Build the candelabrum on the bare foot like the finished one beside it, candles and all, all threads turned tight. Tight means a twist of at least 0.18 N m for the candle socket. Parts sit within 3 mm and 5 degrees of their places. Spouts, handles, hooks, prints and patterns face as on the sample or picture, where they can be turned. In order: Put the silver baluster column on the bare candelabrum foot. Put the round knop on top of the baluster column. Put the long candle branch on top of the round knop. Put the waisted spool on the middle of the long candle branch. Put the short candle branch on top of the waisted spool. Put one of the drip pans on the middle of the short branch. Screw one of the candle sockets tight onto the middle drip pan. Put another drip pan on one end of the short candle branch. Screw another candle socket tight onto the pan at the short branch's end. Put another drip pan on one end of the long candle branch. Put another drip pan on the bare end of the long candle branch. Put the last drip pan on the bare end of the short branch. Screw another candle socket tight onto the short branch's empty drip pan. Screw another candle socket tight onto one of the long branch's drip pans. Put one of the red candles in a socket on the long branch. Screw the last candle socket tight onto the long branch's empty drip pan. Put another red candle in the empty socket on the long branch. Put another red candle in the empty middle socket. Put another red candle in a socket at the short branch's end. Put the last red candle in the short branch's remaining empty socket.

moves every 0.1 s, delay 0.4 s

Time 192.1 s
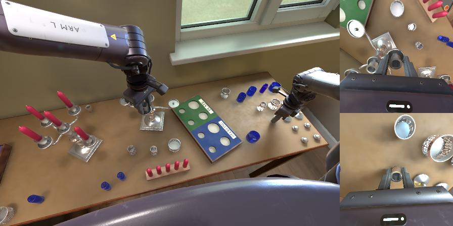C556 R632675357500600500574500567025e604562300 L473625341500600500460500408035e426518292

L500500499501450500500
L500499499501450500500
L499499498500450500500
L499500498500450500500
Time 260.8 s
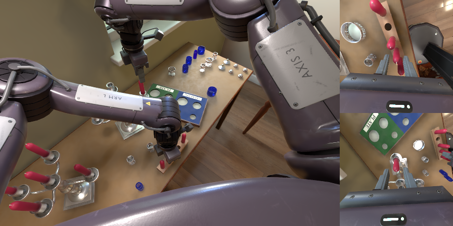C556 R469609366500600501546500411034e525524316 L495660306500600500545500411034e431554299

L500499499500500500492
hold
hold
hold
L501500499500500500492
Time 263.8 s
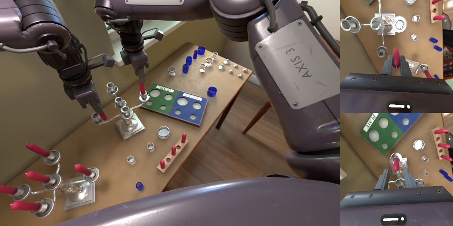C556 R469609366500600501546500411034e526524317 L432606331501600500546500411017e391516271

R543513464503500495500
R541526464502500495500
R537535467502500495500
R534540470502500495500
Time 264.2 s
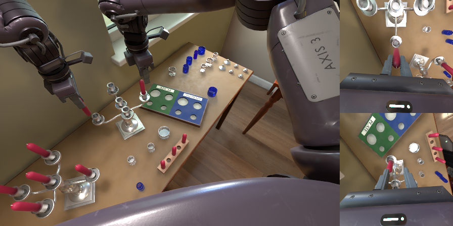C556 R478606358504600502546500411034e541516317 L421610335500600500546500411017e390518270

R533542471502500495500e510515506
R532543472502500494500
R530543474502500495500
R527542477502500496500
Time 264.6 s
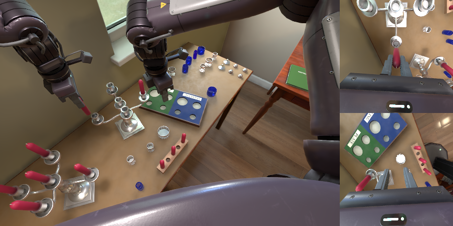C556 R495618344512599507546500411034e552520320 L421609335500600501546501411017e389518270

R522535482502500496500
R516526486502500497500
R508513492
hold
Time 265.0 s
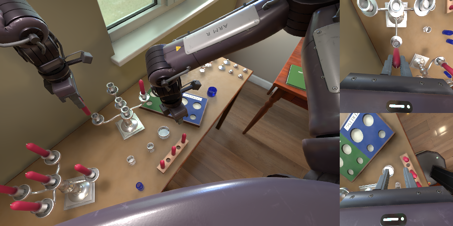C556 R508638332519598510546500411034e555528323 L421609335500600501546501411017e389518270

L501499498
hold
hold
hold
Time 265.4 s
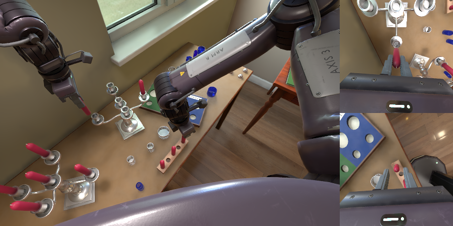C556 R513647327523597512546500411034e554533324 L421609335500600501546500411017e389518270

R500499500 L502499499
R500499501
Re497499500
hold
hold
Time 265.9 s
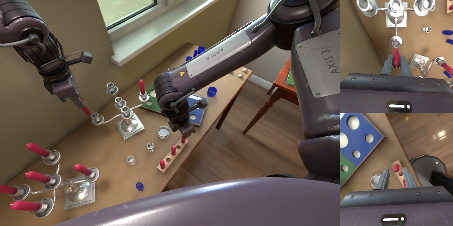C556 R513647328523597512546500411034e554533324 L421609335500600501546500411017e389518270

hold
R501511498 L506506503
R501522498e496522504 L509512506499500500500
R501527499500500499500e498528505 L507514505
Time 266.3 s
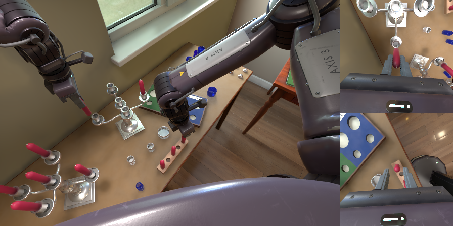C556 R513647328523597512546500411034e554532324 L421610335500600501546500411017e389518270

R502526500e499529503 L503512502
R501522499e502527502 L501512499e501507504
R500515498e502519501 L500511498e501504504
R501507498 L501510498501500500500
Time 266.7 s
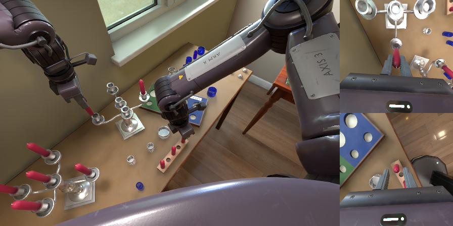C556 R513653328523597511546500411034e553540325 L423613337500600499546500411017e392520274

L500513498
L500513499
L500513499
R500499500 L500509499
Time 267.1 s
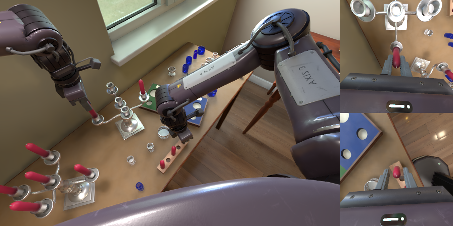C556 R513662328523597511546499411034e553548326 L424618338500600500546500411017e392522275

R500499500500500500466
hold
hold
hold
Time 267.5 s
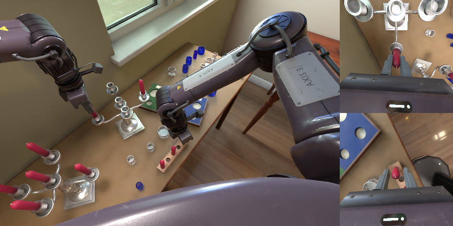C556 R513662328523597512546500411034e553548326 L423621338500600500546500411018e391523276

hold
hold
hold
hold
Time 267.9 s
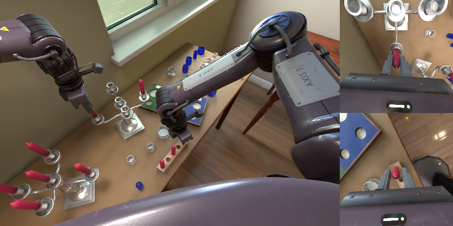C556 R513662328523597512546500411018e553548326 L423621338500600500546500411017e391523276

L500503499
L500499499
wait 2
L501498499
hold
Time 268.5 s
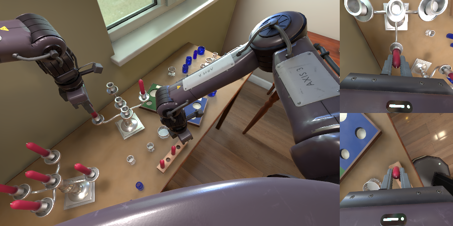C556 R513662328524597511546499411017e553547326 L423621338500600500546500411017e391523276

L501498499500500500513
hold
hold
hold
hold
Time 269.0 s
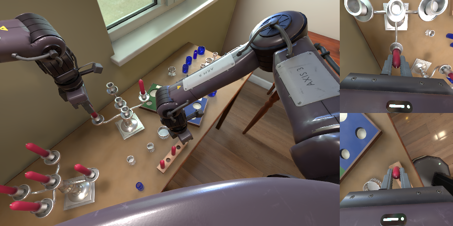C556 R513662328523597511546499411017e553547325 L424621337500600500546499411017e392523275

L500500498
R500498499 L500498499
R500489499 L500486499
R500479499500499500500 L499473498
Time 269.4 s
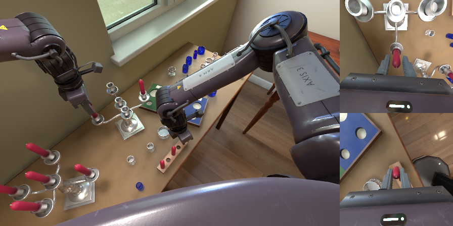C556 R513662328523597511546499411017e553547326 L424620337500600500546500411030e391523275

R496471500500496500500 L490468495
R491464502500491500500 L477470492
R481455505500485500500 L459482489
R473448507500481500500e490464494 L444495486
R467445509500478500500e482454489 L439503484
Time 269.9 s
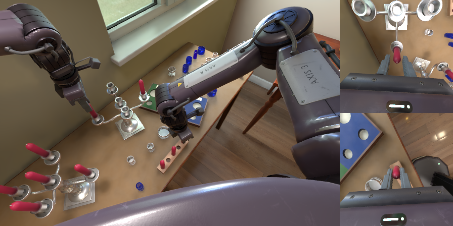C556 R513656327523597512547499412017e554542325 L423613337500600500546500411030e390519272

R463446510500477500500e477449483 L442505485
R461449511500478500500e475457481 L455505487
R458452512500478500500e477469483 L470504491
R456456513500478501500e476479485 L486502495
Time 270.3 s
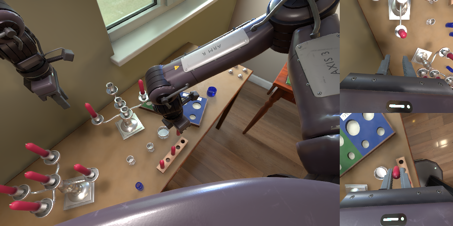C556 R503636331519597517567500426017e551527322 L403607333501600500546499411030e382519261

R453460514500478501500e473484486
R449465514500477500500e468489486
R445470515501477500500e462494485
R443480515501478501500
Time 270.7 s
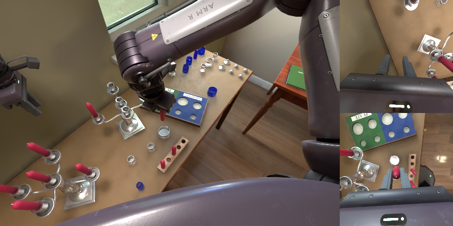C556 R486613337513597523588499453017e541511315 L385609329501600500546499411030e379520256

R445490514501480501500
R461505510500483501500
R479516506500488501500
R494513503500494501500
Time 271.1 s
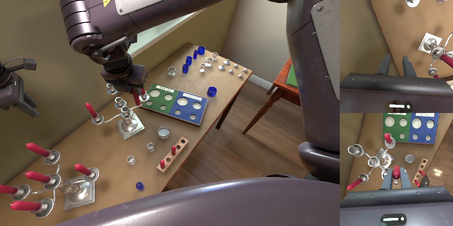C556 R462599343504597526599499486017e525508308 L385609328500600500546499411030e379520256

R501504500
hold
hold
hold
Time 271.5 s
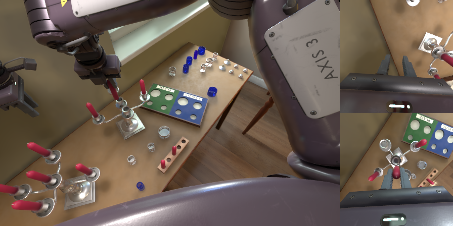C556 R447602348498597525600500508017e517512307 L385610328500600500546499411030e380520256

hold
hold
R503500499
hold
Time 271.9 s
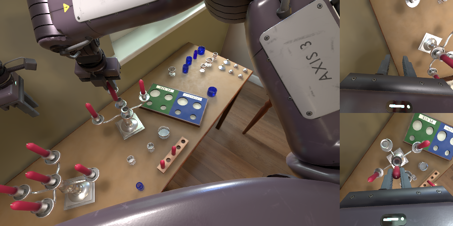C556 R446602348498597526600500509017e517512307 L385609328500600500546500411030e379520256

hold
L501499499
hold
R501502504
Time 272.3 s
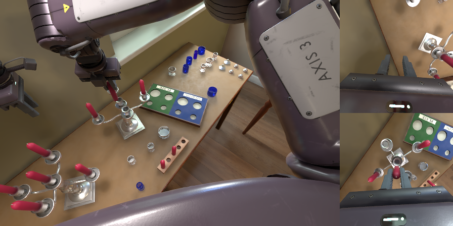C556 R447603348498597526600500508017e517512307 L385609328500600500546499411030e379520256

R501507512
R501511513501500500500
R501512508
R502512502
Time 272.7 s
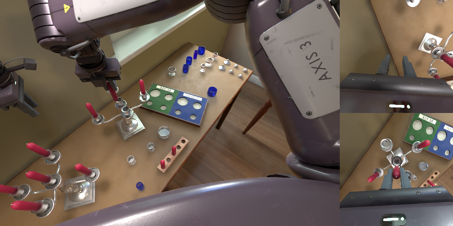C556 R446603348498597526600500508017e517513307 L385609328500600500546499411030e379520256

R502511499e497513505
R502511499e498514506
R502512499e497515506
R501513499e497514505
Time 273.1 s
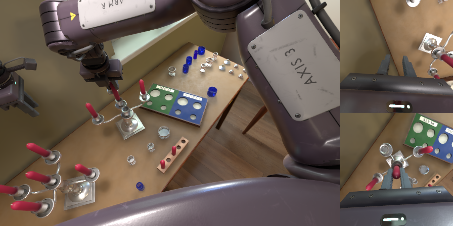C556 R446609352498596526600500508017e515517308 L385609328500600500546499411030e379520256

R501514499
R501512499
hold
hold
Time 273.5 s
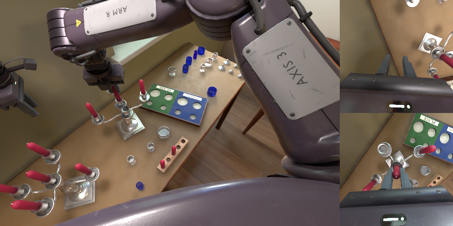C556 R446613353498596527600500508017e515521311 L385609329500600500546500411030e379520257

hold
R501503499
R501499499
hold
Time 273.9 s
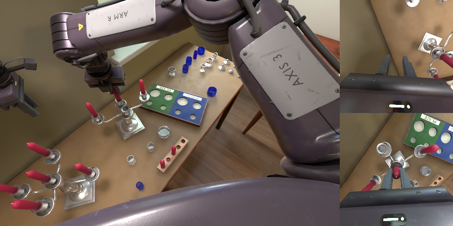C556 R446614353498596527600500508017e515522312 L385609329500600500546500411030e379520257

hold
hold
R501498498500500500513
hold
hold
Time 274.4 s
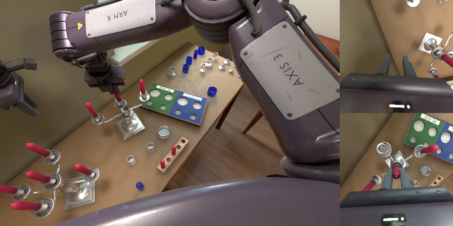C556 R446614353498597526600499508017e515522311 L385609328500600499546499411030e379520256

hold
R502499499
hold
R502492500
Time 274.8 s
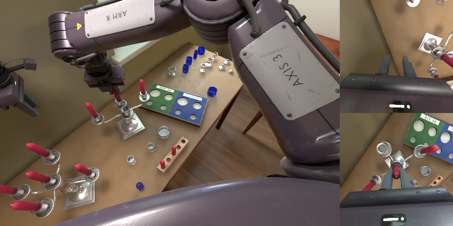C556 R446614352499597526600499508019e515522310 L385609328500600500546499411030e379520256

R502478500
R508469495500500501504
R519468486498500500500
R534477477496500500500
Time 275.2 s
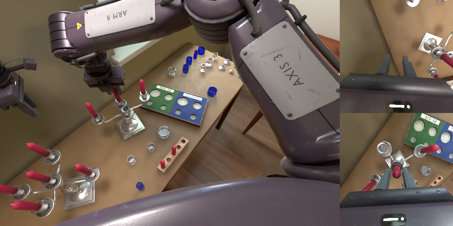C556 R446613352499597526600499508030e515521310 L385609328500600500546500411030e379520256

R547493468495500499500
R554509464495500499500e547493511
R554519463494500499500e546500511
R551528464494500499500e542509512
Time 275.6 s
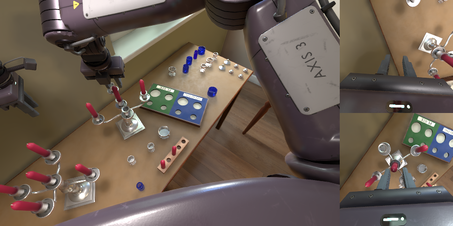C556 R452601349498597524600500508030e526512311 L385609328500600500546499411030e380520256

R547536466494500499500e536515511
R544542469494500499500e530520511
R540547472494500499500e524524511
R535551475494500500500e517528511
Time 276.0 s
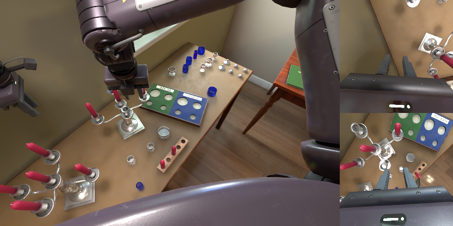C556 R473605334499599517600500509034e546512316 L385609328500600500546499411030e379520256

R531555477494500500500e512531511
R525552481494500499500
R518544486496500499500
R511529492498500500500
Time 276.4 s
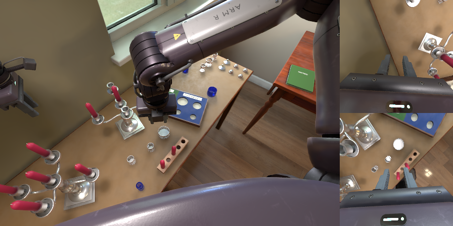C556 R491625321499600508600500509034e557522320 L385609328500600500546499411030e379520256

R505512496
hold
hold
hold
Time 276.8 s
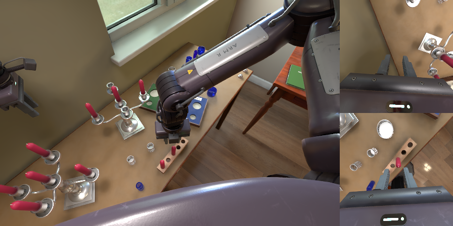C556 R500646313501600501600499509034e559533323 L385610328500600500546499411030e379520256

R501499500
hold
R501499501
hold
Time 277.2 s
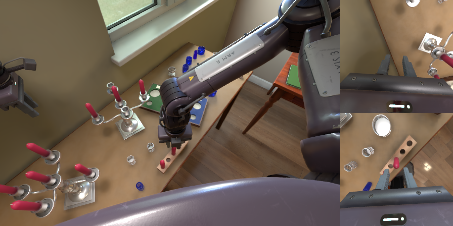C556 R501648313500600501600500509034e559534324 L385609328500600500546499411030e379520256

hold
R501499499
hold
R501501499
R501510499e500512502
R501521499499500500500e501524504
R502526499e500526504
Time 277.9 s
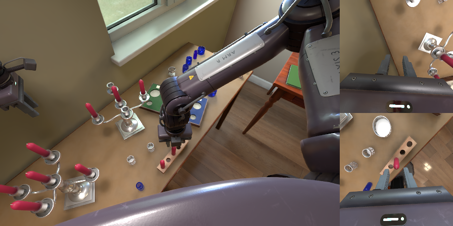C556 R501648314500600501600500509034e559534324 L385609328500600500546499411030e379520256

R502526498e499525503
R502522498e502526502
R501516499500500501500
R501508499
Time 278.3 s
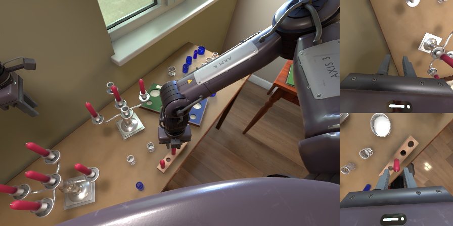C556 R501655314500600500600500509034e559541325 L385609328500600500546500411030e379520256

hold
hold
R501499499500500500492
hold
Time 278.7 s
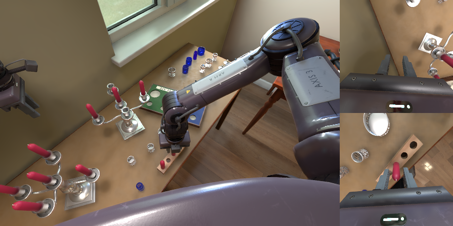C556 R501664313500600499600500509034e560550325 L385611328500600500546499411030e379521256

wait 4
R501500499500500500492
hold
R501499499500500500492
hold
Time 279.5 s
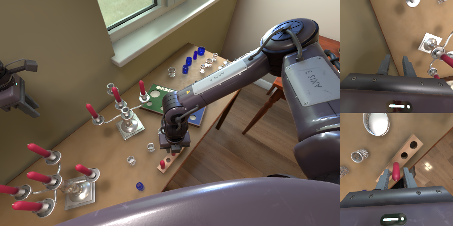C556 R501664313500600499600500509026e560550325 L385611328500600500546499411030e379521256

R501499500500500500493
hold
R501500499501500500493
hold
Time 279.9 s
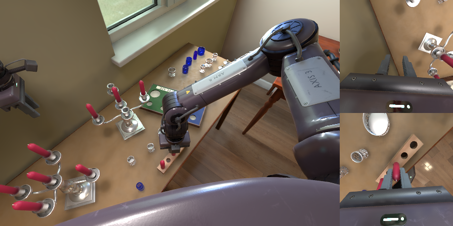C556 R501664313500600499600500509017e560550325 L385611328500600500546499411030e379521256

hold
hold
hold
hold
hold
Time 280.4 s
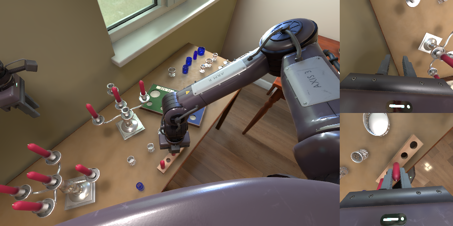C556 R501664313500600500600500509017e560550325 L385611328500600500546499411030e379521256

hold
R501489499
R501479499
R498472500
R494468502
R487458505
R480450508499500500500e493472498
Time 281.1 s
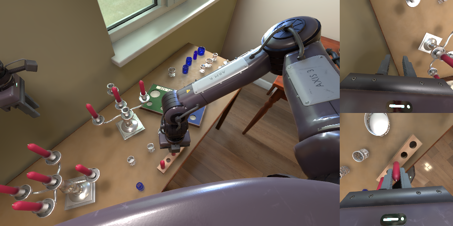C556 R501659313500600500600500509017e561548325 L385611328500600500546499411030e379521256

R475446510e488470497
R472446511e484471496
R470448512e479467493
R468450514e474465490
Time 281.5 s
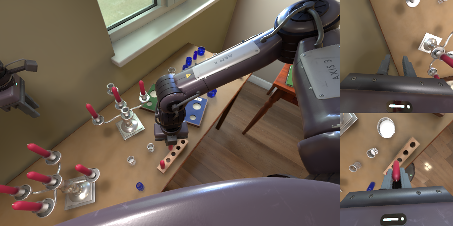C556 R495641316500600500600500509017e560538324 L385611328500600500546499411030e378521256

R465452515e469466487
R462455515e465467483
R459461517e461476483
R458468518e458487485
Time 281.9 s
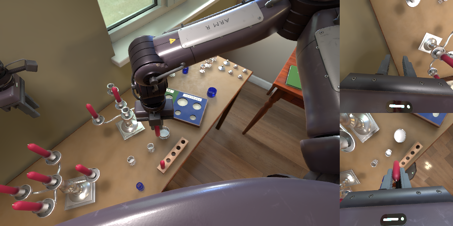C556 R482618322500600499600500509017e551523321 L385611328500600500546499411030e379521256

R465480515
R475492511
R487498506
hold
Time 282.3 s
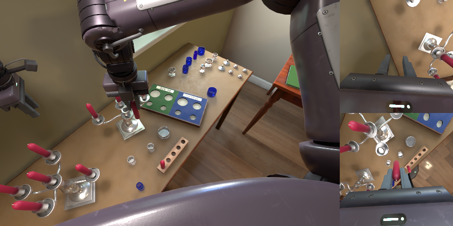C556 R464601329500600499600500509017e535512314 L385610328500600500546500411030e379521257

hold
hold
hold
hold
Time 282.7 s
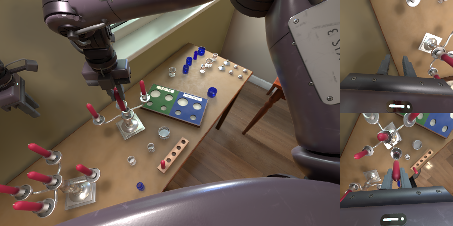C556 R456599333500600499600500509017e528512312 L385611328500600500546499411030e379521256

R501506506501500500500
R501512512
R502513508
R502512503
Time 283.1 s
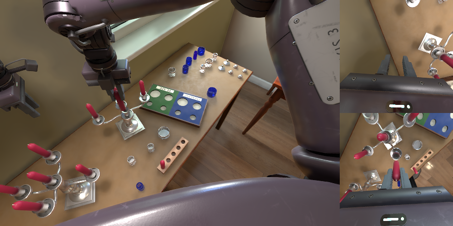C556 R456599333500600499600500509017e527512312 L385611328500600500546500411030e379521256

R502512499
R501512498
R501511498
R501512499
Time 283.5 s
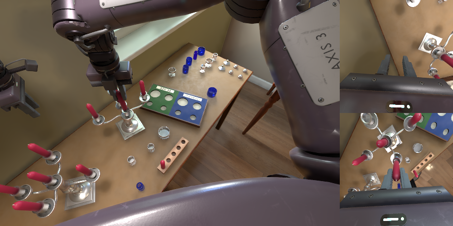C556 R456605336500600500600500509017e526515313 L385611328500600500546499411030e379521256

R501514499
R502513499
R502509499
hold
